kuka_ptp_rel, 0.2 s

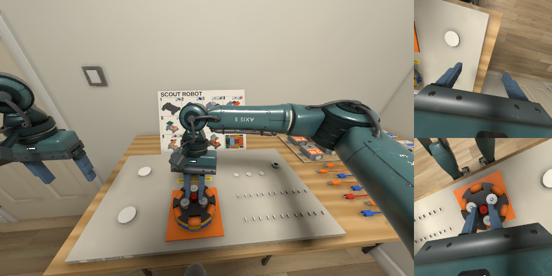R joints 99 15 -92 96 -65 89 -91, 360 12 97, -28 5 -96, 15 99 0, 24. L joints 109 71 -90 114 -77 104 -134, 385 323 158, 0 0 -100, -1 100 0, 90. Torso joints 296. Base. Head -4 32. Camera 119 -6 426, 84 -6 -53, -7 -100 0

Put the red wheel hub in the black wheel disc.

R: PTP_REL {A1 1.17, A2 0.17, A3 1.03, A4 -0.23, A5 1.24, A6 1.38, A7 0.15}
R: GRIP(31.8)
L: PTP_REL {A1 0.03, A2 -0.02, A3 0.02, A4 0.05, A5 0.02, A6 0.02, A7 0.07}
